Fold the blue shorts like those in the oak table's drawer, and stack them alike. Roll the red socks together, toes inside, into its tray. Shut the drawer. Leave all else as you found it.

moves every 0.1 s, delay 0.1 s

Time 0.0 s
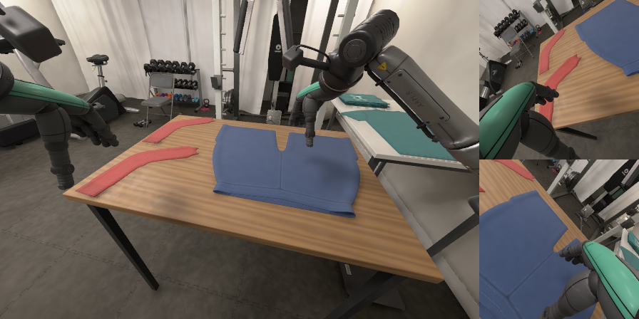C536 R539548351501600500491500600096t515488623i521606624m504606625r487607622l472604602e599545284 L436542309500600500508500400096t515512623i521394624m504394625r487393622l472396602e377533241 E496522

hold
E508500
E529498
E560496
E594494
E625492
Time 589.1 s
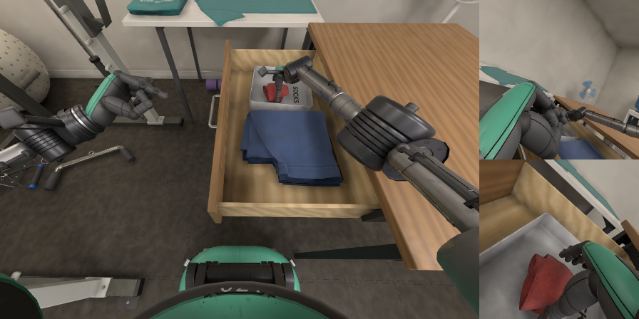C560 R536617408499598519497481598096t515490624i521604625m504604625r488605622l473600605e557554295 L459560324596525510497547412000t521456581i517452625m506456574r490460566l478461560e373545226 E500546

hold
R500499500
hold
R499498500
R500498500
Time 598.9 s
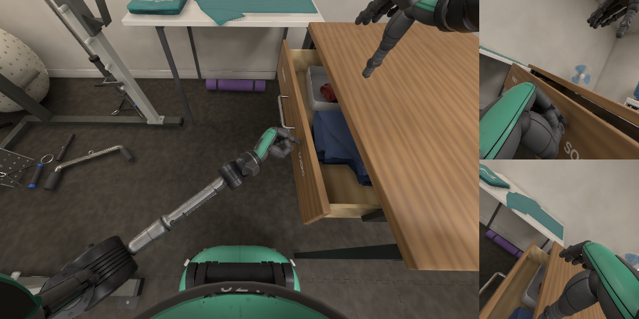C560 R561543343499591542497458591096t515490624i521604625m504604625r488605622l473600605e626533247 L546604326596525510497546412000t521456581i518454624m506456574r490460566l478461560e438599246 E500546

L536498499i498489503
L533498499i498488503
L530498499
L527498499i498488503
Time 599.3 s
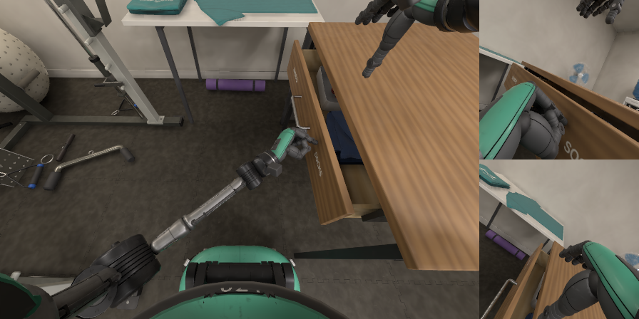C560 R561543343499591542497458591096t515490624i521604625m504604625r488605622l473600605e626533247 L558604326596525509496547412000t521456581i517454624m506456574r490460566l478461560e448599247 E500546

L524497500
L521497500i498487503
L518497500
L516498499
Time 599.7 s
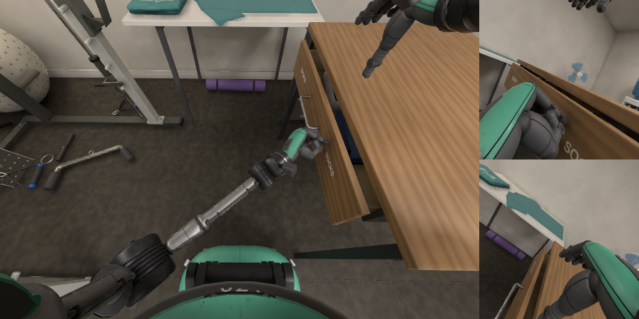C560 R561543343499591542497458591096t515490624i521604625m504604625r488605622l473600605e626533247 L565604326596525509496546412000t521456581i517454624m506456574r490460566l478461560e455598247 E500546

L514498500
L513498500i497486503
hold
Li497485504
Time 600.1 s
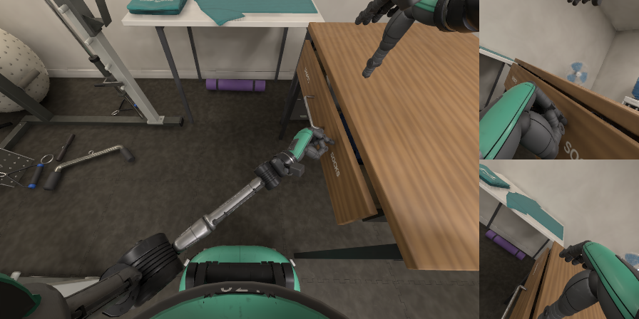C560 R561543343499591542497458591096t515490624i521604625m504604625r488605622l473600605e626533247 L568604326596525509496547412000t521456581i517454624m506456574r490460566l478461560e458598247 E500546

hold
hold
Li497485503
hold
hold
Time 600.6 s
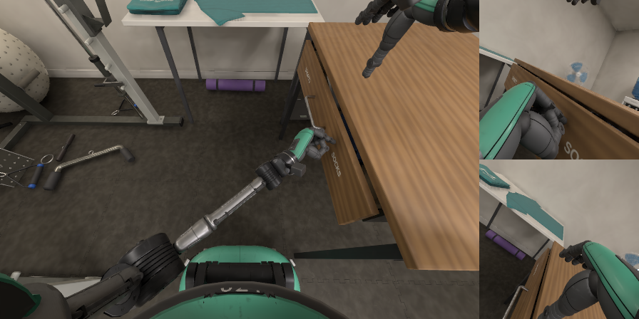C560 R561543343499591542497458591096t515490624i521604625m504604625r488605622l473600605e626533247 L568603326596525510497547412000t521456581i517451625m506456574r490460566l478461560e458598247 E500546

hold
L508499500
L511499499i498488503
L514498499
L514498499
L514498500i498489502
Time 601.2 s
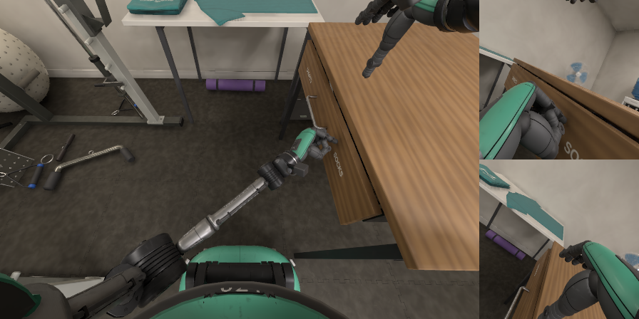C560 R561543343499591542497458591096t515490624i521604625m504604625r488605622l473600605e626533247 L571603326596525510497547412000t521456581i517450625m506456574r490460566l478461560e460597247 E500546

L514498500
L514498500i498490502
L514498499e509495505
L512498499e507496505
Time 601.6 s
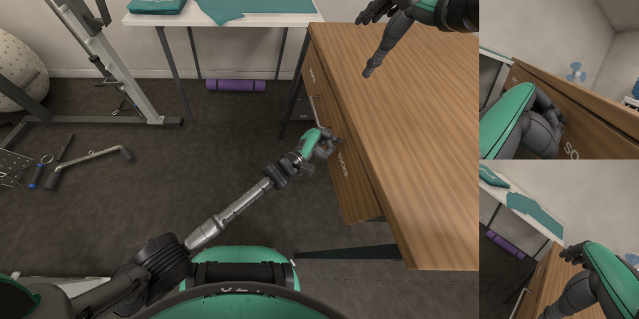C560 R561543343499591542497458591096t515490624i521604625m504604625r488605622l473600605e626533247 L574603326596525510497547412000t521456581i517451625m506456574r490460566l478461560e463596248 E500546

L512499498
hold
hold
hold
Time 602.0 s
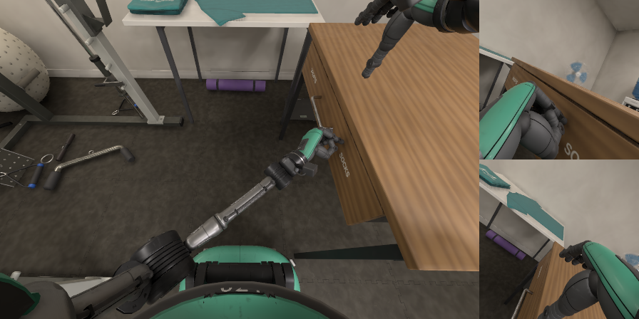C560 R561543343499591542497458591096t515490624i521604625m504604625r488605622l473600605e626533247 L574604327596525510497547412000t521456581i517453624m506456574r490460566l478461560e464596248 E500546

hold
L504499498i498487503
L495499498
L482498499
L468498500i499496501
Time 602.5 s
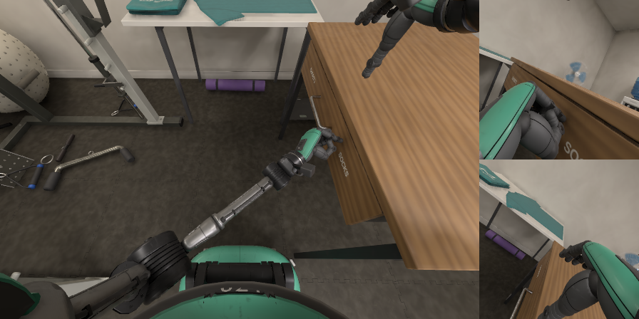C560 R561543343499591542497458591096t515490624i521604625m504604625r488605622l473600605e625533247 L571603326596525510497547412000t521456581i516444627m506456574r490460566l478461560e459597248 E500546

L459499500i501505499
L457498499i501507498
L457497499i501507498
L458494499
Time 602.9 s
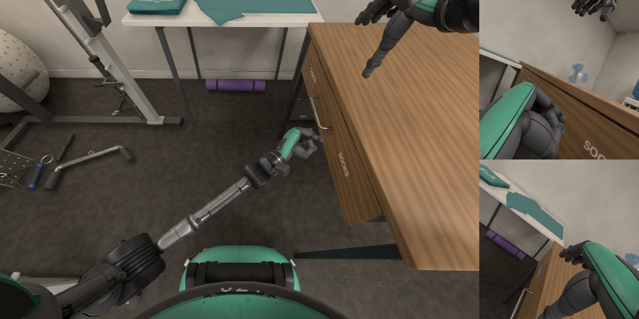C560 R561543343499591542497458591096t515490624i521604625m504604625r488605622l473600605e626533246 L554602326596525510497547412000t521456581i517451625m506456574r490460566l478461560e443599247 E500546

L459491499
L459488498
L459485498
L460482498
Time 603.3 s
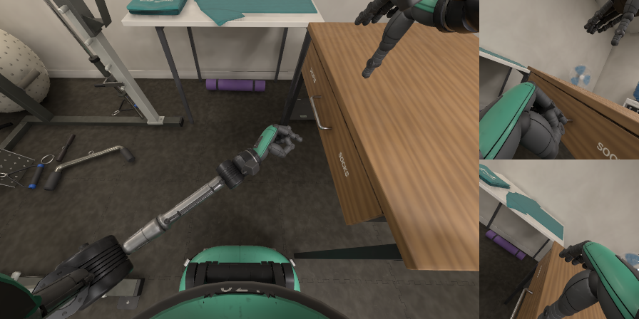C560 R561543343499591542497458591096t515490624i521604625m504604625r488605622l473600605e626533246 L537598325596525510497547412000t521456581i517452625m506456574r490460566l478461560e427597245 E500546

L460479499
L461478498
L463477498
L467478498
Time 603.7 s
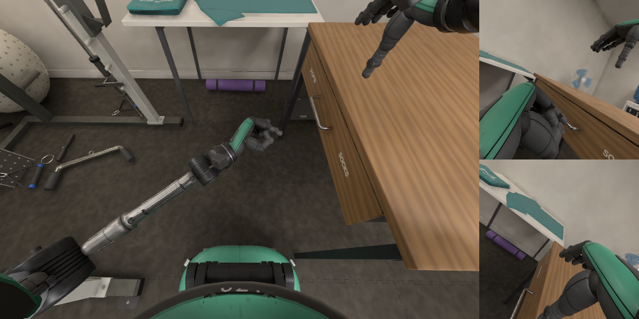C560 R561543343499591542497458591096t515490624i521604625m504604625r488605622l473600605e626533246 L520588324596525510497546411000t521456581i517452625m506456574r490460566l478461560e411591244 E500546

L474481498
L481485499
L490491499
hold
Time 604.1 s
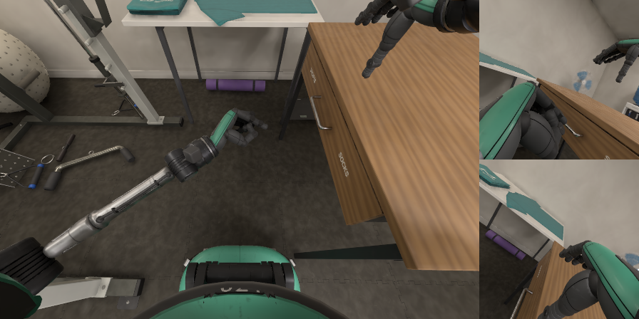C560 R561543343499591542497458591096t515490624i521604625m504604625r488605622l473600605e626533247 L513583324596525510497546411000t521456581i517452625m506456574r490460566l478461560e403586243 E500546

L500500500
hold
hold
Lt500500502i500497501m500500501
Lt499502517i499483504m500499511r500501505l500500501
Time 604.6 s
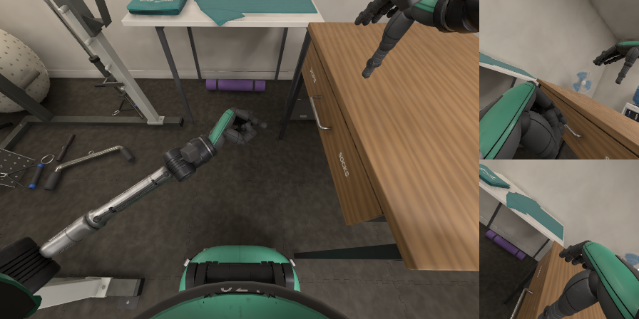C560 R561543343499591542497458591096t515490624i521604625m504604625r488605622l473600605e626533247 L513583324596525510497546412000t521456581i517451625m506456575r490460566l478461560e403586243 E500546

Lt497519537i500467504m499491531r499499524l501503514
Lt495542540i502452499m498462546r498473550l499490539
Lt495551524i504463497m498441537r498445549l494458546
Li504478497m499449518r498437527l493437528
